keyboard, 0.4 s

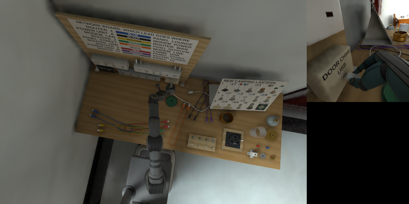R 146 1276 373, 14 64 75, 98 0 -18, 3, tips 12 29 104, 13 51 105, 6 38 53. Base. Camera 1356, 1 98 19, 100 -1 0

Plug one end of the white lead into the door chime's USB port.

> a2 s1 e2 j1 x3
